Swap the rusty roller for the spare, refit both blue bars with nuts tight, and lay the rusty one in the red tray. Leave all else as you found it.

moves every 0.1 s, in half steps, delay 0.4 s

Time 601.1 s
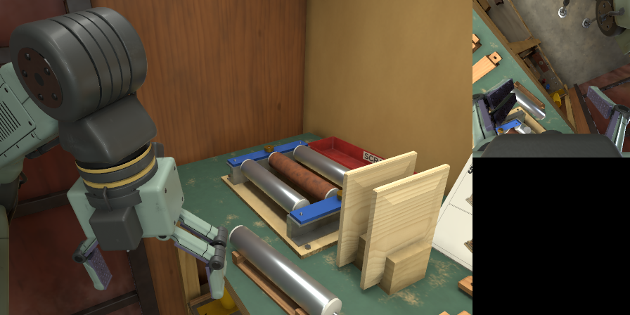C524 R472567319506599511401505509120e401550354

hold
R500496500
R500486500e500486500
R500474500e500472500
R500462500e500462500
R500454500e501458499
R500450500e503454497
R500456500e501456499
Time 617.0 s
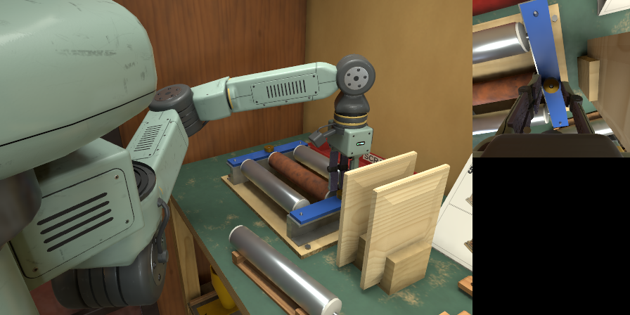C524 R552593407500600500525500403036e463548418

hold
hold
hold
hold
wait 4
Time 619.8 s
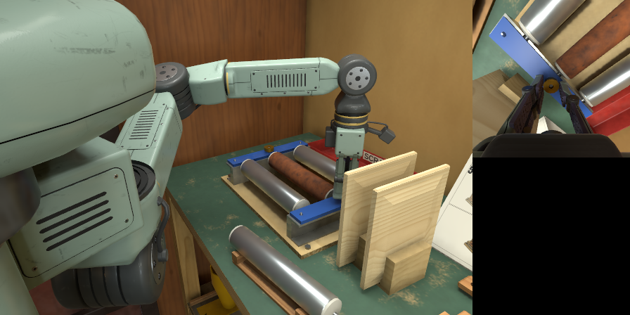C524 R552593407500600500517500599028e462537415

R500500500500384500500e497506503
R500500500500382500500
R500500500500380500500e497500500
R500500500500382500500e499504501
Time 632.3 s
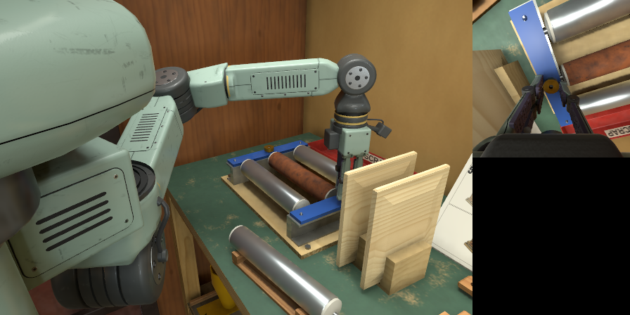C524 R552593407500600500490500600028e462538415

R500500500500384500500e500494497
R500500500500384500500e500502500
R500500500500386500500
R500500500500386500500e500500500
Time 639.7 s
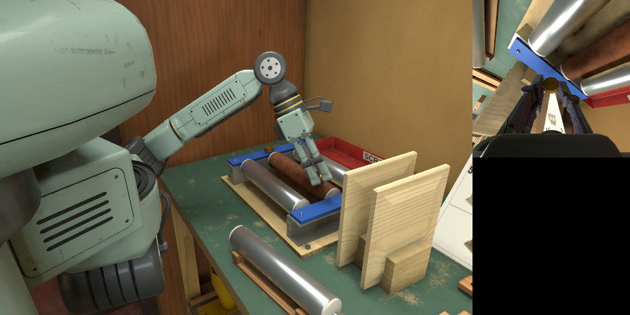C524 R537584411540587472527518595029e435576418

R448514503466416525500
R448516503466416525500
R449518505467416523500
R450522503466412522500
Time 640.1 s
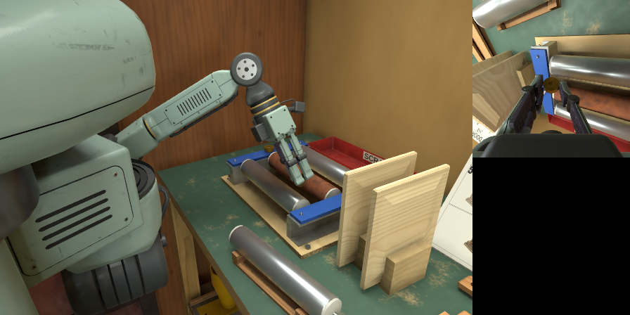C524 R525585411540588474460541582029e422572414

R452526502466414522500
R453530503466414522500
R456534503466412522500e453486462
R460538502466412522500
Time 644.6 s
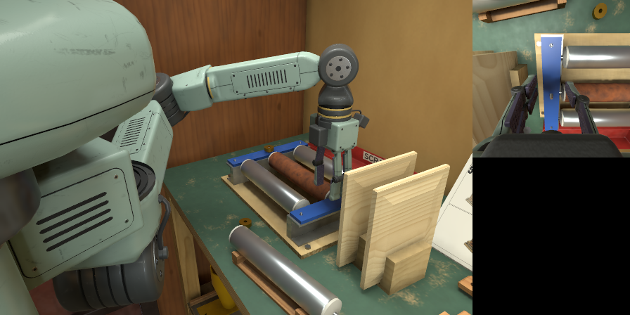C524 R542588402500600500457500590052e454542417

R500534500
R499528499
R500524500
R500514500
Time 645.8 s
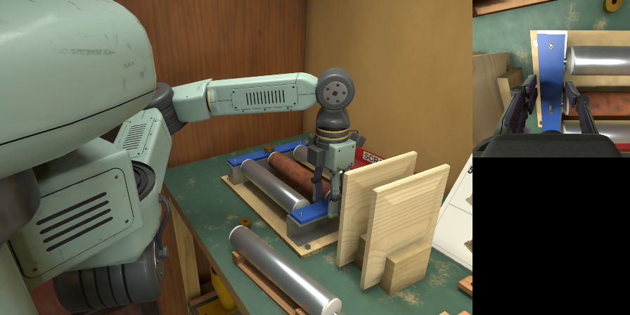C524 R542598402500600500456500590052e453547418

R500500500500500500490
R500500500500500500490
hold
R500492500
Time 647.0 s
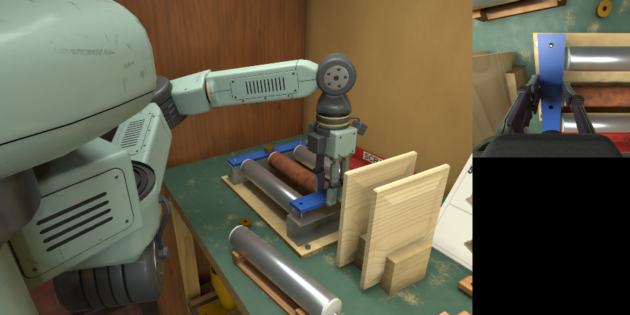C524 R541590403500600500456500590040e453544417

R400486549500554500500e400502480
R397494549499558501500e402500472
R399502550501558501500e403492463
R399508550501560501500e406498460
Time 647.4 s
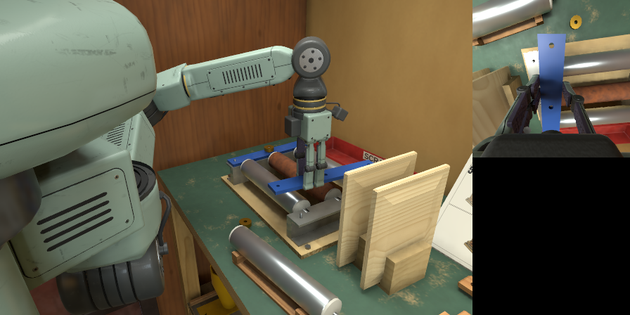C524 R531584407501600500468500595040e443542416

R400512549501560501500e416504459
R400520549500558500500e423510457
R401528547500558500500e426512455
R404538548500560500500e433516456
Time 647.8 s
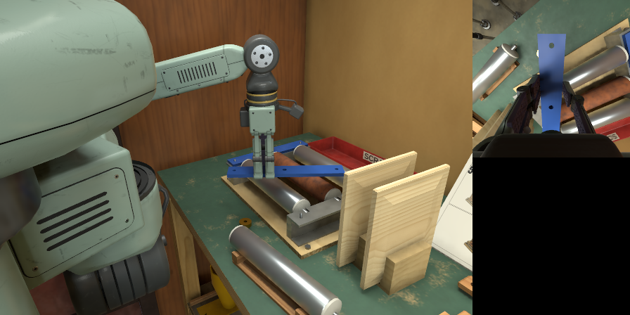C524 R506583420501600500516500599040e421541409

R411546543501560501500e443532463
R421560539501556501500
R434574533500552500500
R453578523500542500500
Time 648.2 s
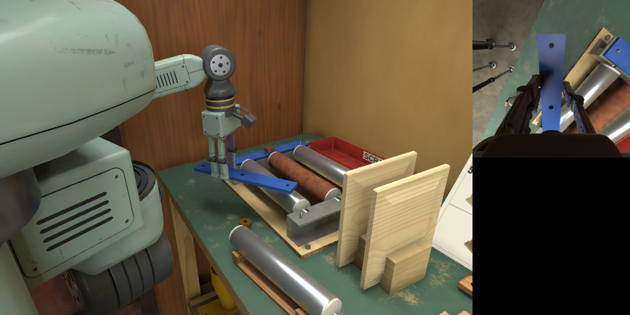C524 R484588430501600500558500581040e403544400

R473574512500524500500
R489558505500510500500
R499538501500504500500
R501522499
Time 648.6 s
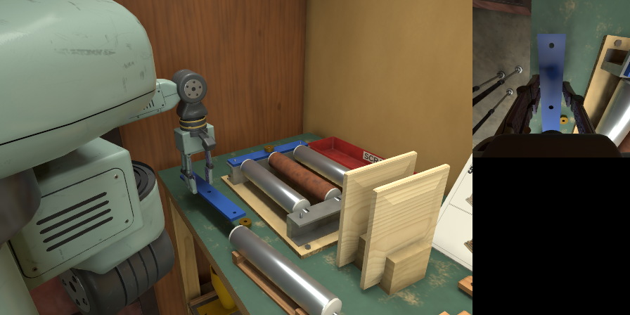C524 R468603438500600500586500551040e392554393

R501508499
hold
hold
R500500500500500500512
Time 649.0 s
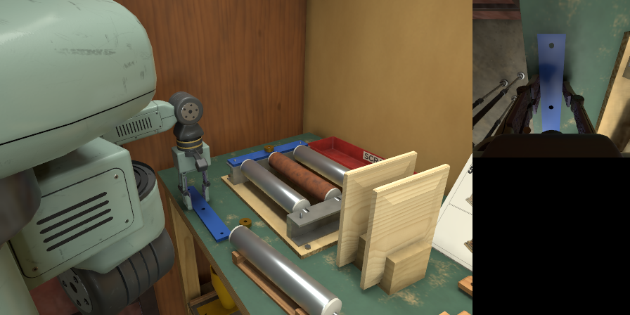C524 R465615439500600500590500544040e389562391

hold
hold
hold
hold
hold
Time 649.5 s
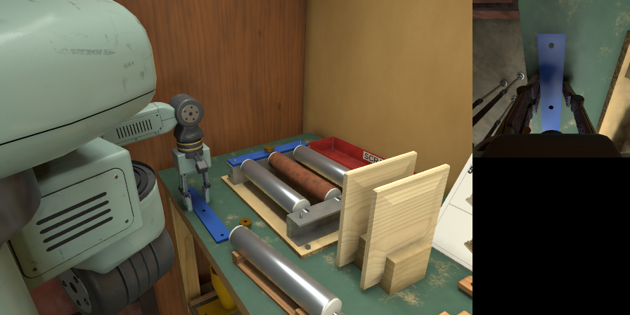C524 R465615439500600500590500544040e389562391

R501488501
R501470501
R513450510509506497500
R532436525524516493500
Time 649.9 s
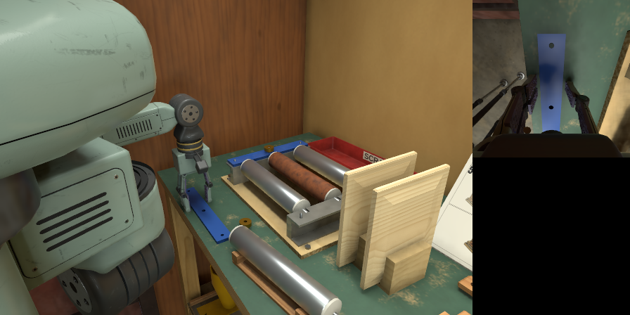C524 R465615439500600500590500544052e389562391

R553434541538528494500
R570436552545538495500
R578442558541544499500
R585446563532546505500
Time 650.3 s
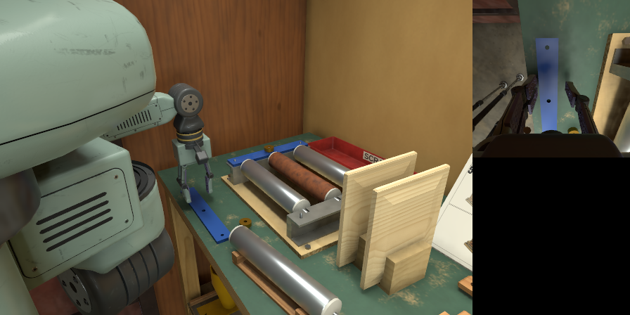C524 R467607441502600505591496541052e389559392

R586454564517544512500
R589460564502546517500
R586468561485544520500
R581474558473540521500
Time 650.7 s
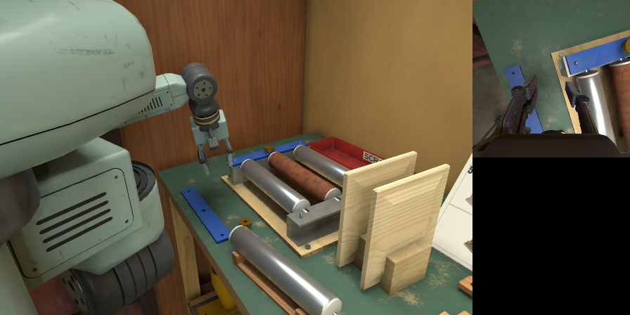C524 R483593453509594533599487510052e394554396

R572482552467536518500
R568490545467530515500
R560498539471524511500
R542508526483512505500
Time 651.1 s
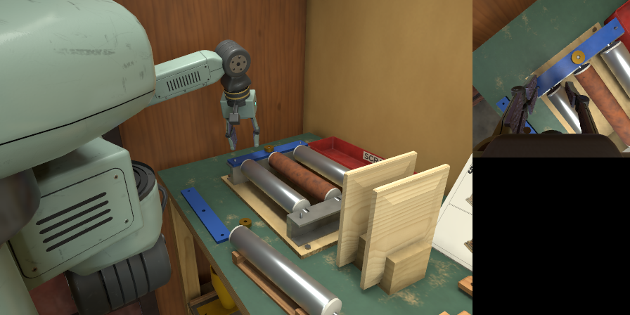C524 R502585467507596526597499476052e415547408

R524514516493504504500
R508512509
hold
R497502500501500499500
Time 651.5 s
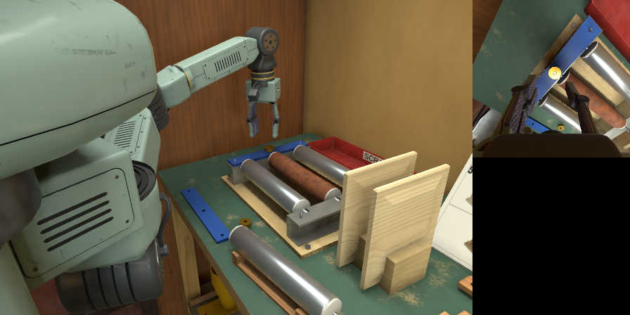C524 R516583476501600501590500456052e446544417

hold
R500500500
hold
hold
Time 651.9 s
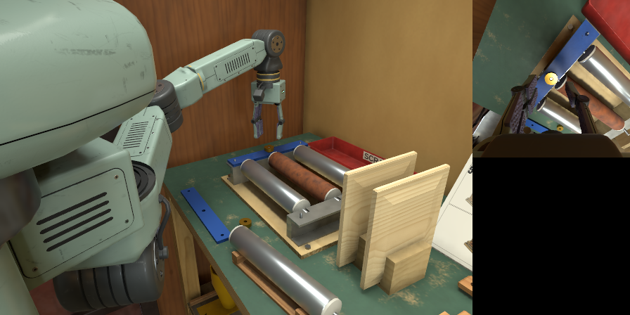C524 R518585477500600500590500456052e454545418

hold
R503498500
hold
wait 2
R499514501500498500486
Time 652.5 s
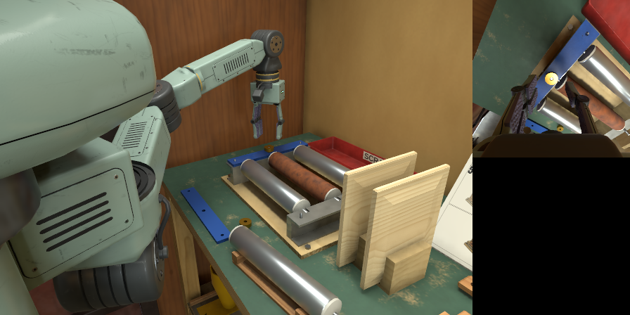C524 R517585477500600500590500456052e453546418

R500528500
R500534500
R500530500
R500524500
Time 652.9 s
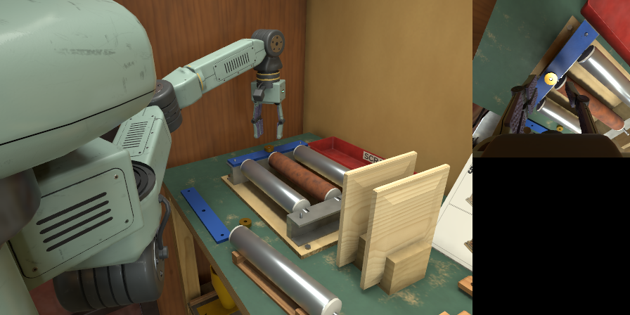C524 R518585477500600500590500456052e453545418

R500520500
R500512500
hold
R500500500
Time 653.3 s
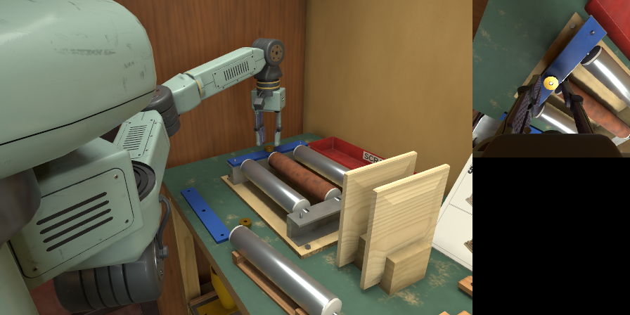C524 R518590477500600500590500456038e452549418

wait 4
R497500500
hold
R500500500
hold
hold
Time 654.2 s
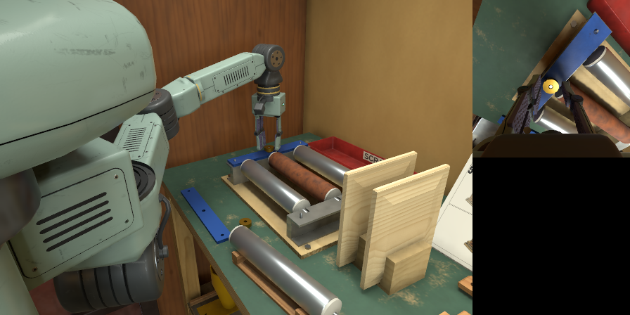C524 R518594477500600500590500456038e451550419

R500500500500500500462
hold
hold
hold
hold
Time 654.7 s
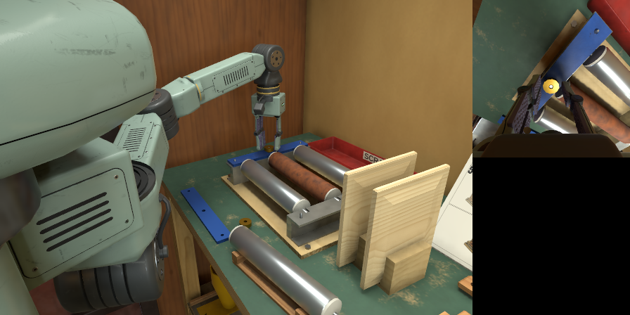C524 R518594477500600500590500456038e451550419

hold
hold
hold
R500500500500472500500
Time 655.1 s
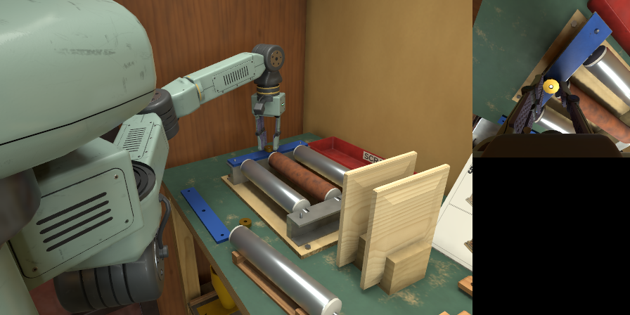C524 R518594477500600500590500456029e451550419

R500500500500424500500
R500500500500392500500
R500500500500384500500
R500500500500384500500
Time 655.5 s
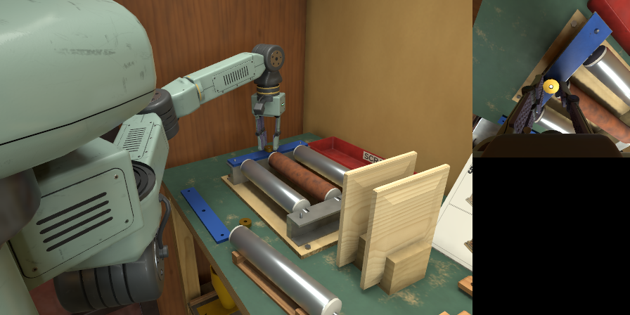C524 R518594477500600500590500456028e451550419

R500500500500384500500
R500500500500384500500
R500500500500382500500
R500500500500382500500e500502500
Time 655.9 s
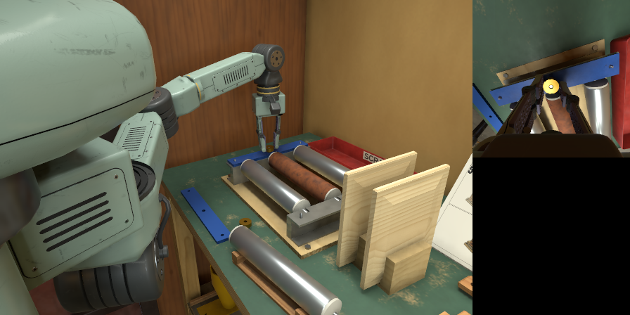C524 R518594478500600500599500515028e451549418

R500500500500384500500
R500500500500384500500
R500500500500384500500
R500500500500380500500
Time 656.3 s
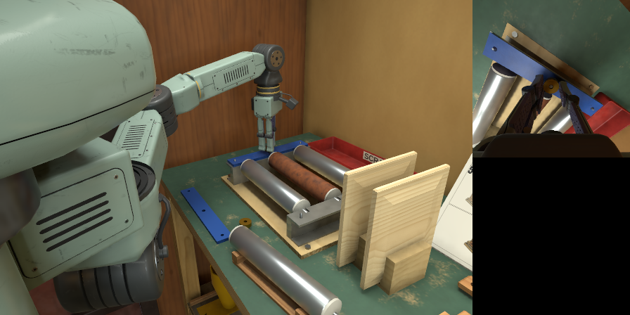C524 R518594478500600500540500592028e451547418

R500500500500380500500
R500500500500380500500
R500500500500382500500
R500500500500382500500
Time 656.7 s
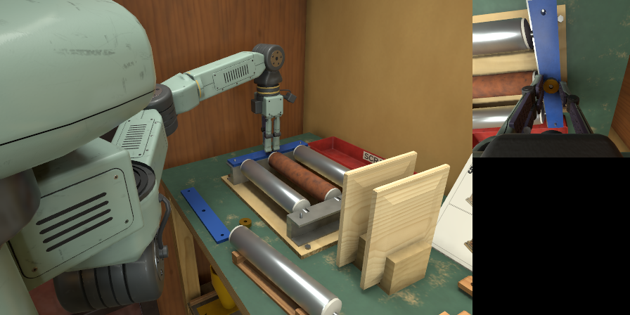C524 R518594478500600500455500589028e451547418

R500500500500382500500
R500500500500382500500
R500500500500384500500
R500500500500384500500
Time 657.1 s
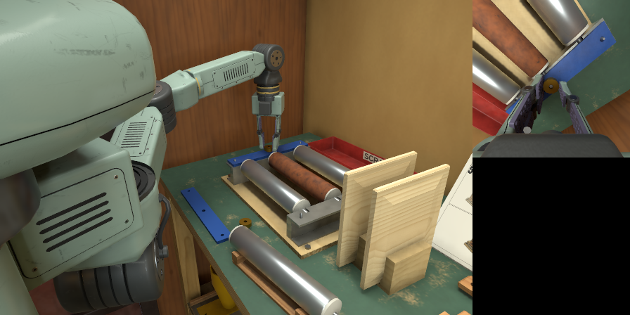C524 R518594477500600500402500520028e451545417

R500500500500384500500
R500500500500380500500
R500500500500382500500
R500500500500410500500
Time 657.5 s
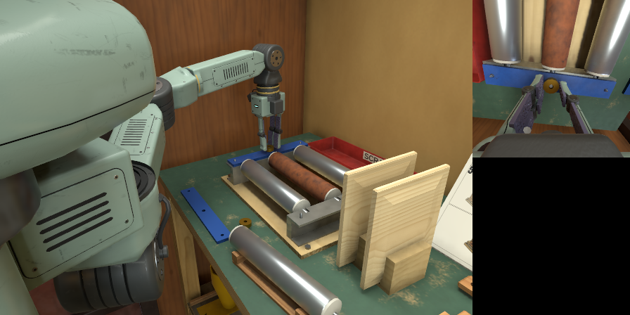C524 R518594477500600500424500435028e451543417

R500500500500458500500
hold
hold
R500500500500500500510
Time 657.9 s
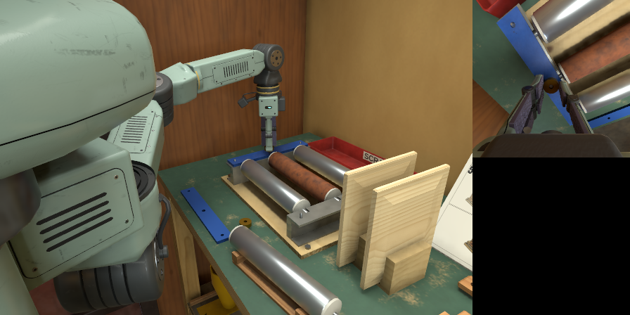C524 R518594477500600500503500400028e451540416

R500500500500500500508
hold
hold
R500500500500508500500
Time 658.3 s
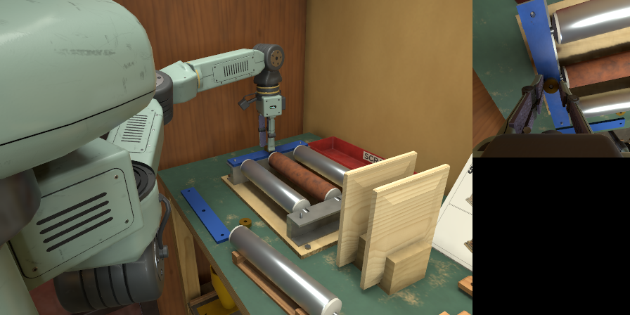C524 R518594477500600500521500402028e452540416

R500500500500550500500
R500498500500594500500
R499500501500614500500
R500500500500618500500
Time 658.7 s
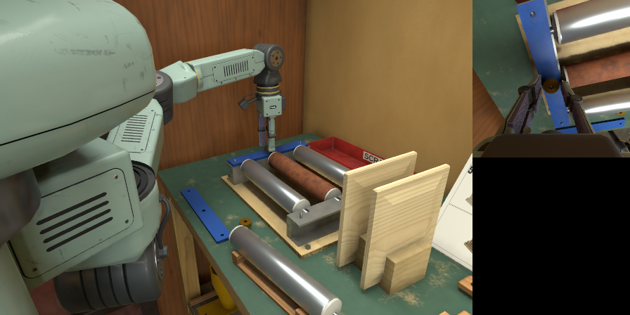C524 R518594477500600500521500402036e452540416

R500500500501620501500
R500500500501620501500
R500500500500616500500
R500500500500618500500
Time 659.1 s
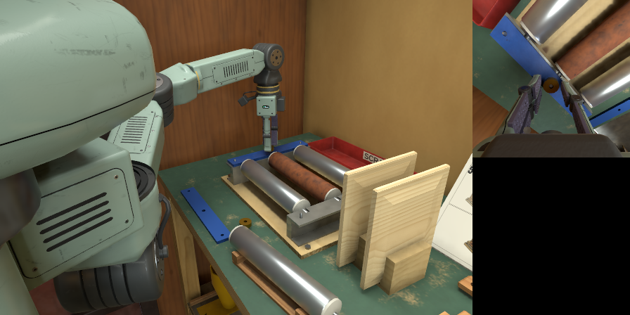C524 R518593477500600500475500403036e451541416

R500502500500618500500
R500500500500618500500
R500500500500618500500
R500500500500620500500
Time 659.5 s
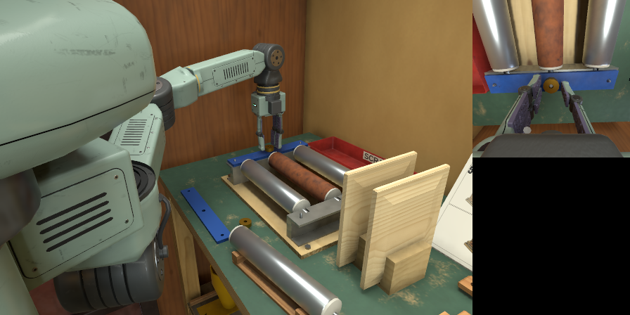C524 R518593477500600500404500470036e451544417

R500500500500618500500
R501500501500616500500
R501500501500620500500
R500500500500618500500
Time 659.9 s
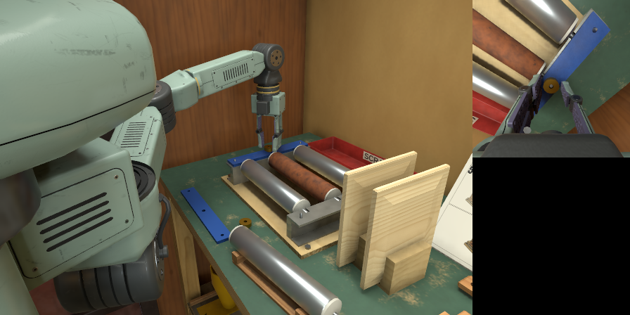C524 R518593477500600500417500556036e451546418

R499500499500616500500
R500500500500616500500
R500500500500616500500
R500500500500618500500
